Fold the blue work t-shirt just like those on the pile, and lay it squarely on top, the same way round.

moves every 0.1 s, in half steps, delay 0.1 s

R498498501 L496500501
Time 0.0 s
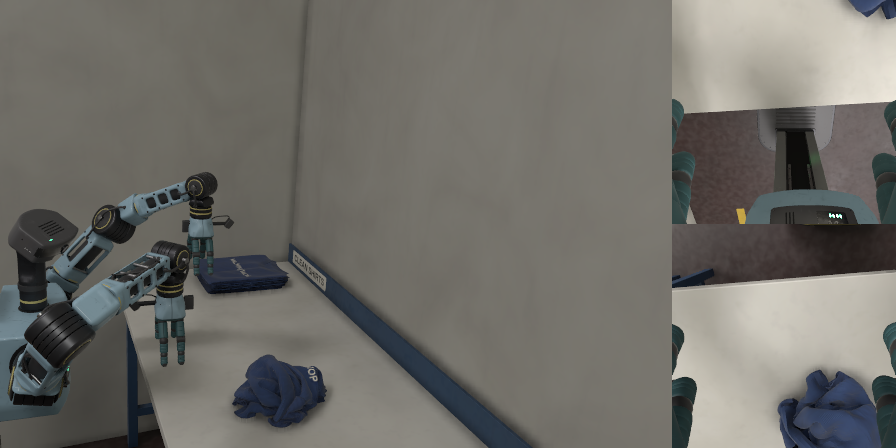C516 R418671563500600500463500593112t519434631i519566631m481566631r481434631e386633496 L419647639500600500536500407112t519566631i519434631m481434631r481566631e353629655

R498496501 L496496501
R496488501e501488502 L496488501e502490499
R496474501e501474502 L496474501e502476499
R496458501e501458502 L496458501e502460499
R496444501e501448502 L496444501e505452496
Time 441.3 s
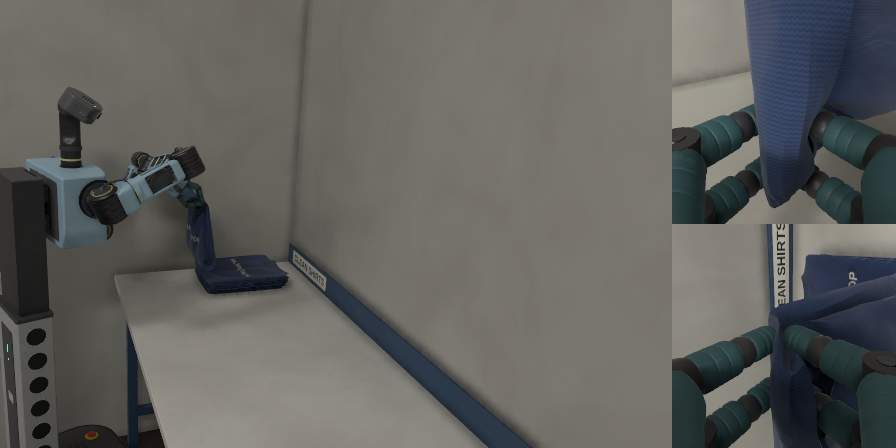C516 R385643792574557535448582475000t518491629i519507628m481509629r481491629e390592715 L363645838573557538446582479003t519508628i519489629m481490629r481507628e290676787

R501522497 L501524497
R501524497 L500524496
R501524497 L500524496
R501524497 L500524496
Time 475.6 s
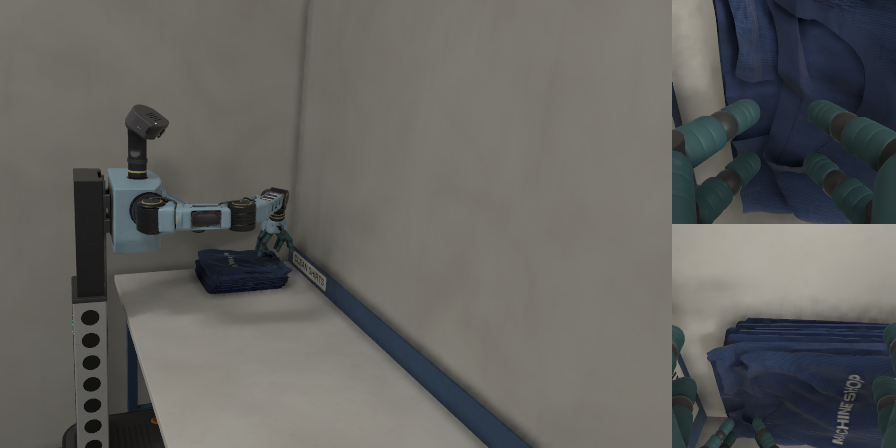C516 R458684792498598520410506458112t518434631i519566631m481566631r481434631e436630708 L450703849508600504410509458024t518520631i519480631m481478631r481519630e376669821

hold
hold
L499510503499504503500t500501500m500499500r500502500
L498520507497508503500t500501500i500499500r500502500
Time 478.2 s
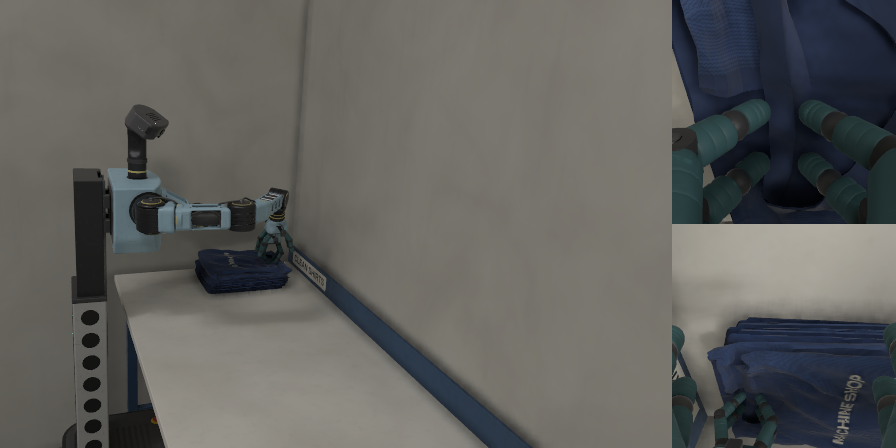C516 R458684792498598520410507458112t518434631i519566631m481566631r481434631e436630708 L450717852503600501405503468014t518515631i519485631m481484631r481516631e377667824

Lt500495500i500506500m500505500r500495500
Lt500495500i500506500m500505500r500495500
Lt500495500i500506500m500505500r500495500
Lt500495500i500506500m500505500r500495500
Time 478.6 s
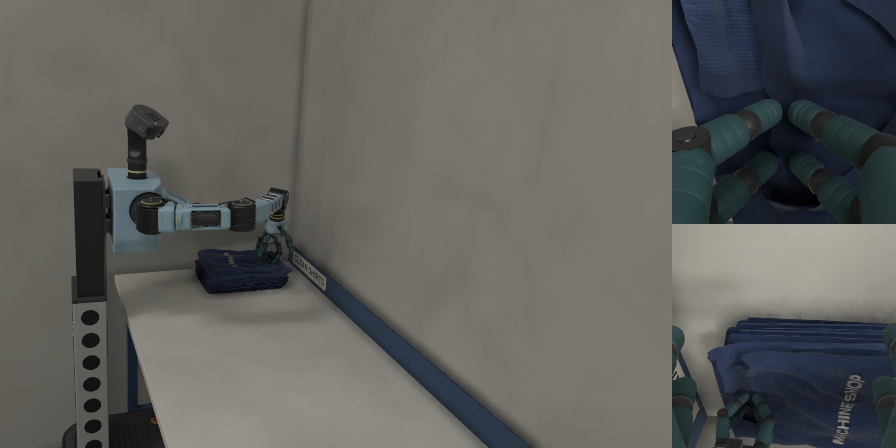C516 R458684792498598520410507458112t518434631i519566631m481566631r481434631e436630708 L450717852503600501405503468001t518509631i519492631m481489631r481511631e377667824

Lt500495500i500506500m500505500r500495500
Lt500494500i500506499m500506500r500494500
Lt500493499m500507499r500493499
Lm500508499r500492499
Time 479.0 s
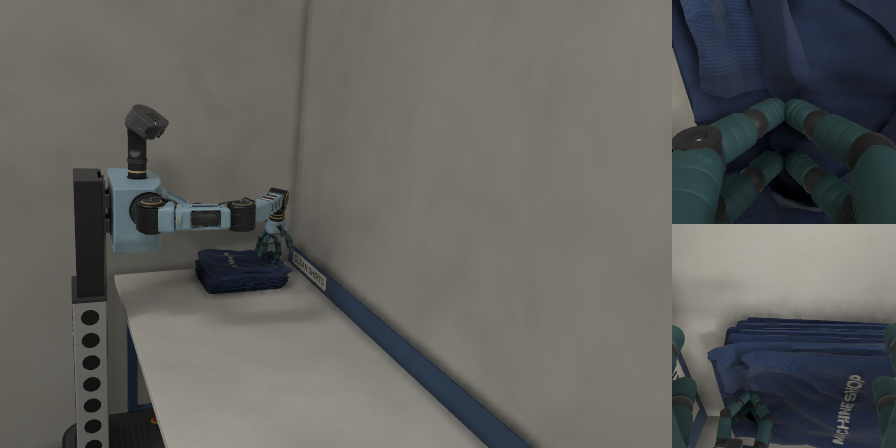C516 R458684792498598520410507458112t518434631i519566631m481566631r481434631e436630708 L450717852503600501405503468000t518506633i519494633m481492632r481508632e377667824

Lt500490495i500516493m500513494r500487494
L497500499t500484491i500525486m500523487r500477487
Lt500479488i500532480m500531481r500469481
Lm500531481r500470481
Lm500530481
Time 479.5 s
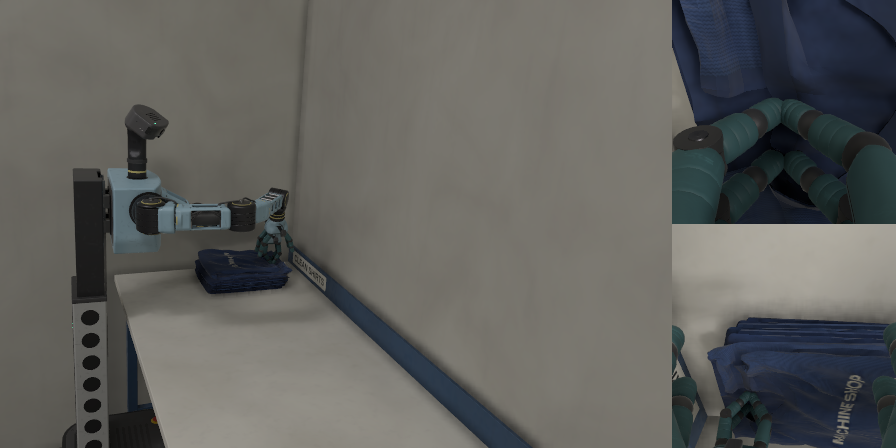C516 R458684792498598520410507458112t518434631i519566631m481566631r481434631e436630708 L450717852503600501405503468000t518504632i519494633m481493633r481507633e377667824

hold
Lr500473483
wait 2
L497492499500498500500
L497488499501494497500
L497482497501492497500
L497482497501492497500
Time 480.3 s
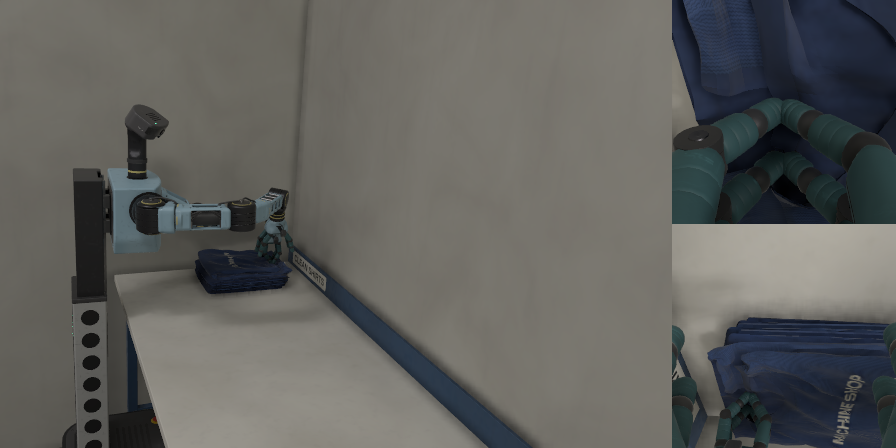C516 R458684792498598520410507458112t518434631i519566631m481566631r481434631e436630708 L450717852503600501406504467000t518504632i519494633m481495632r481505632e377667824

hold
hold
hold
L497496499
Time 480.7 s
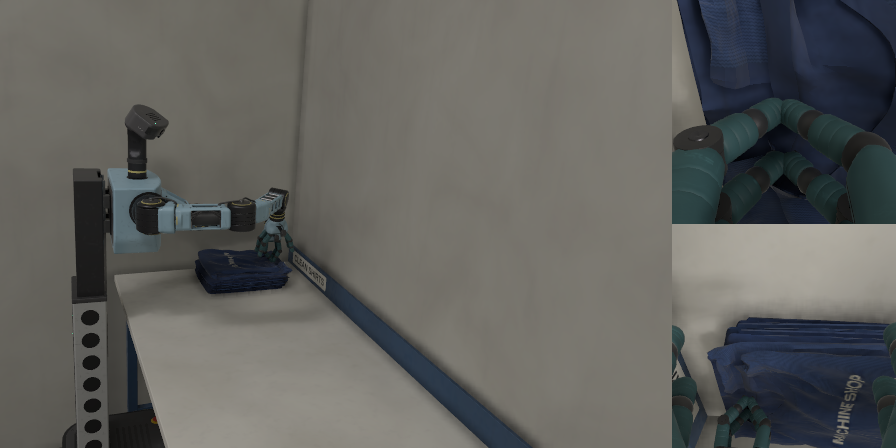C516 R458684792498598520410507458112t518434631i519566631m481566631r481434631e436630708 L450715852504600502407505464000t518504632i519494633m481495632r481505632e376667823

hold
Lt500501499i500501498m500500499r500500499
Lt500502499
Lt500502499i500500498m500499499r500501499
Lt500506500i500495499m500495500r500505500
L497496497502498499500t500516500i500485499m500485499r500515500
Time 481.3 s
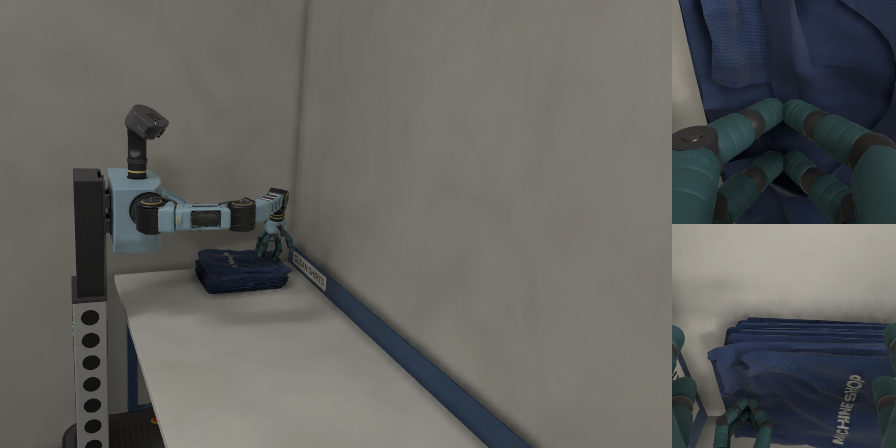C516 R458684792498598520410507458112t518434631i519566631m481566631r481434631e436630708 L450714852504600502407505464000t518506631i519492633m481493632r481507632e376667823

Lt500522500i500479499m500479499r500521500
L497496497m500482499r500518499
hold
hold
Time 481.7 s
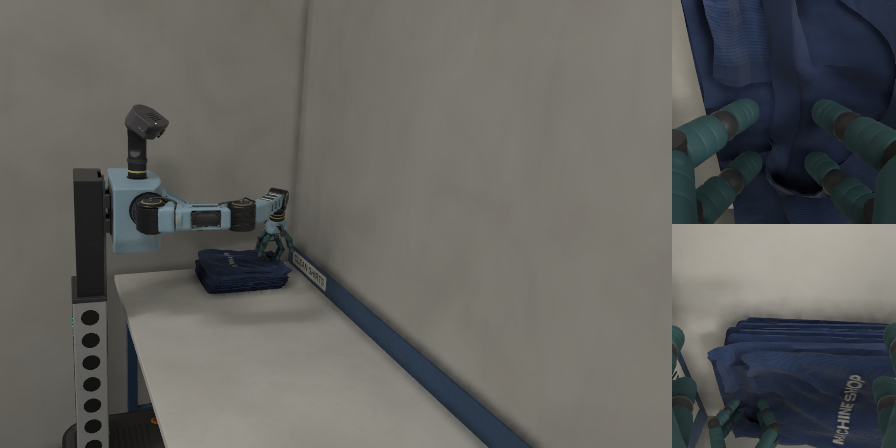C516 R458684792498598520410507458112t518434631i519566631m481566631r481434631e436630708 L450714852505600503407505463035t518526632i519475632m481475632r481524632e376668823

hold
Lt500499500m500501500
Lm500501500
Li500501500
L497502499r500499500
L497506497
L497510497
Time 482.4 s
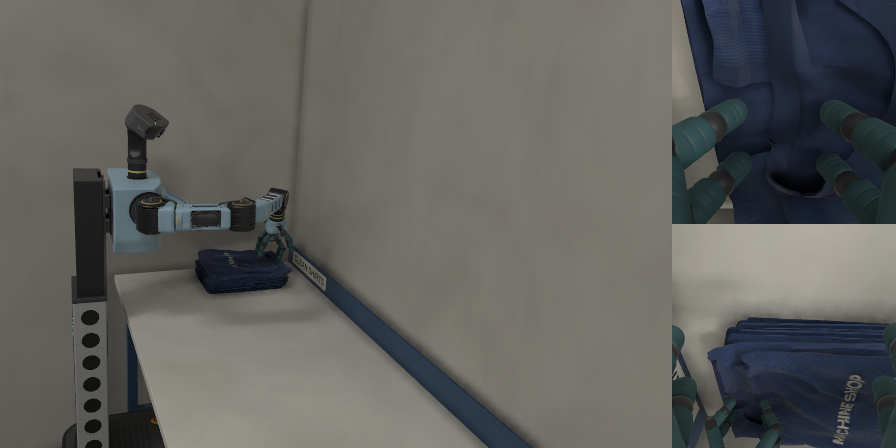C516 R458684792498598520410507458112t518434631i519566631m481566631r481434631e436630708 L450714852505600503407505463041t518528631i519471631m481471631r481529631e376668823

L497512497
L497512497
L497512497
L497512497
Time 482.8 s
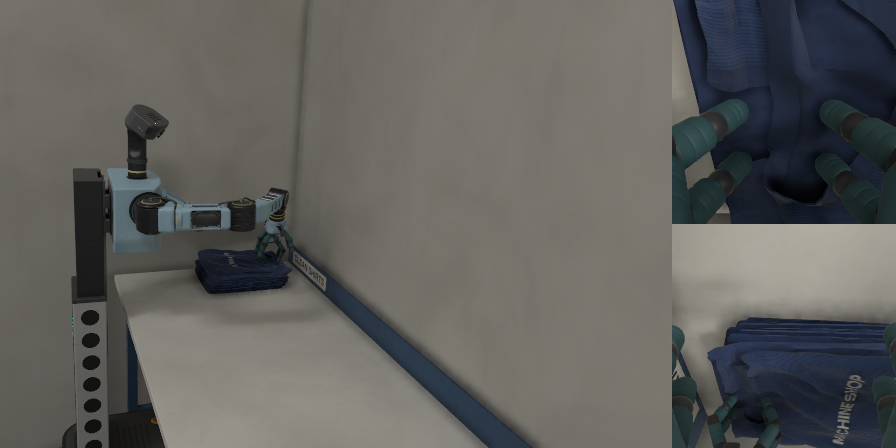C516 R458684792498598520410507458112t518434631i519566631m481566631r481434631e436630708 L450716852505600503407505463041t518528631i519472631m481471631r481528631e376668823

L497512499
hold
hold
Lt500501500
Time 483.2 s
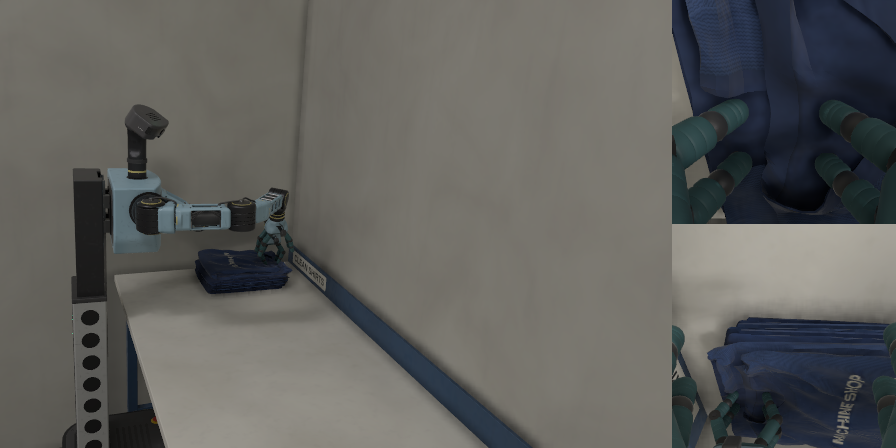C516 R458684792498598520410507458112t518434631i519566631m481566631r481434631e436630708 L450718852505600503407505463040t518528631i519472631m481471631r481528631e376668823

hold
Lr500501501
hold
L499502498t500495500i500505500m500505500r500496500
Lr500495500
L502504499t500495500i500505500m500505500r500495500
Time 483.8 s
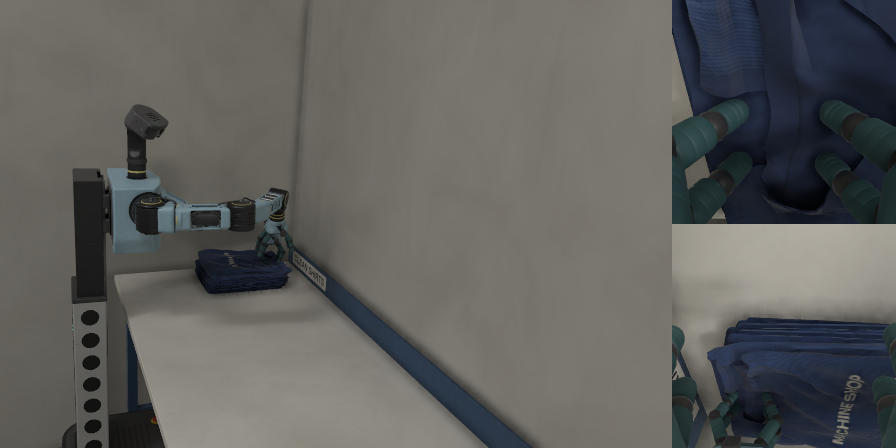C516 R458684792498598520410507458112t518434631i519566631m481566631r481434631e436630708 L450718852504600502407505463039t518528631i519472631m481472631r481528631e376668823

L504504500t500495500i500505500m500505500r500495500
L505504502t500495500i500505500m500505500r500495500
L505502502t500495500i500505500m500505500r500499500
L508504503t500494500i500505500m500505500
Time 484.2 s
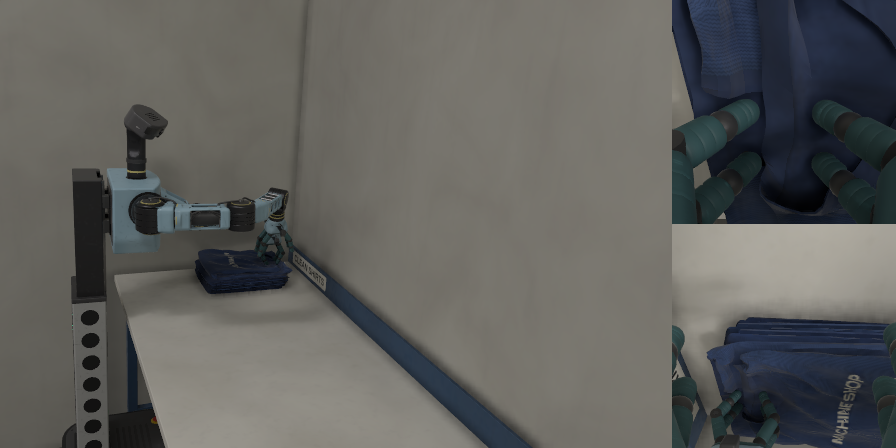C516 R458684792498598520410507458112t518434631i519566631m481566631r481434631e436630708 L450718852504600502407505463029t518523631i519479631m481479631r481526631e377667823

L508504503t500494500i500505500m500505500
Lt500499500i500505500m500505500
L506504504i500505500m500505500r500499500
L506504504t500499499i500505500m500505500
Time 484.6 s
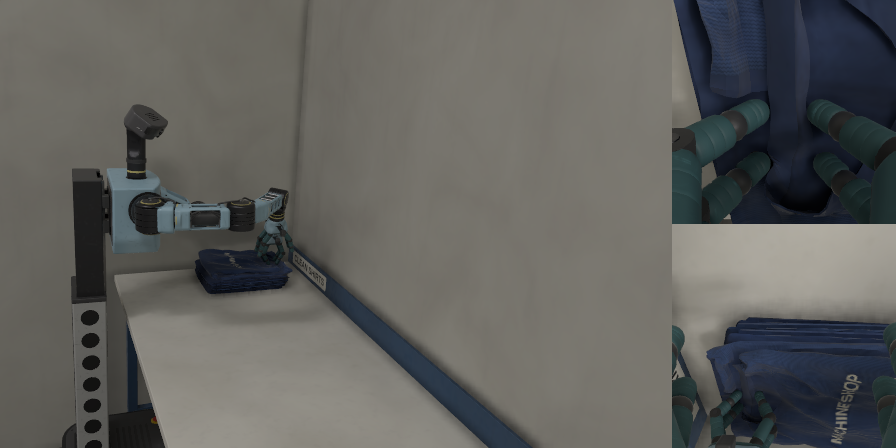C516 R458684792498598520410507458112t518434631i519566631m481566631r481434631e436630708 L452718852504600502407504463021t518521632i519484631m481484631r481527631e378665823

L508504503i500505500m500505500
Li500505500m500505500
L506504504t500499500i500505500m500505500r500498500
Li500505500m500505500r500499500
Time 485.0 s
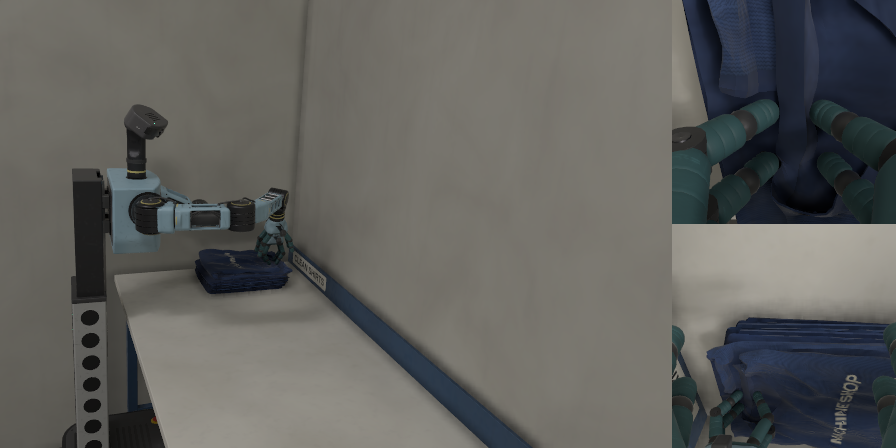C516 R458684792498598520410507458112t518434631i519566631m481566631r481434631e436630708 L453718853504600502407504463016t518522631i519490631m481490631r481530632e379663824

L503504501i500505500m500505500
Li500505500m500505500r500499500
Li500505500m500506500
Lt500495499i500505498m500505498r500494499
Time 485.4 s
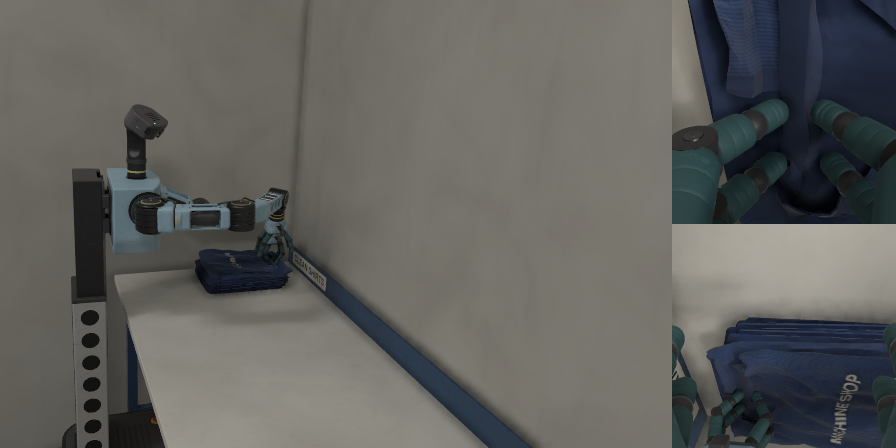C516 R458684792498598520410507458112t518434631i519566631m481566631r481434631e436630708 L453718853504600502407504463012t518523632i519495631m481495631r481532632e380661824

Lt500488496i500513492m500513492r500483496
Lt500482494i500520487m500520487r500473492
Lt500483493i500521486m500520486r500472490
Lt500484494m500515490r500479492
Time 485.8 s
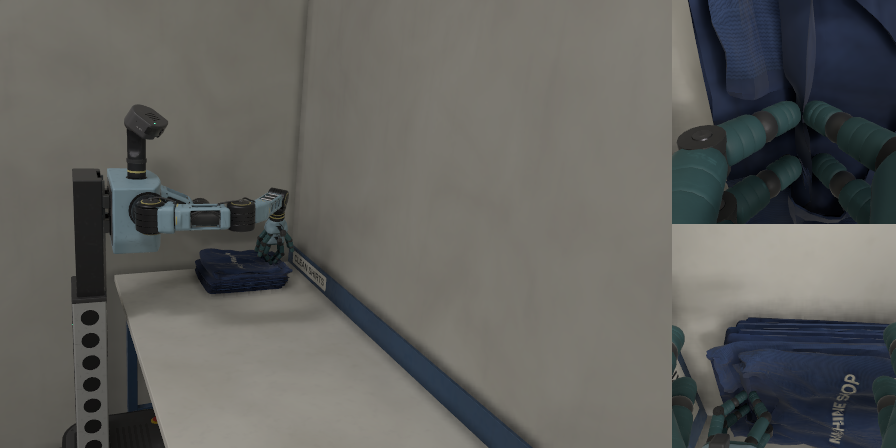C516 R458684792498598520410507458112t518434631i519566631m481566631r481434631e436630708 L453718853504600502407505463000t518518630i519502629m481505627r481522630e380662824

L498500501r500480493
hold
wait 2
L497496499
L496492500500500500500
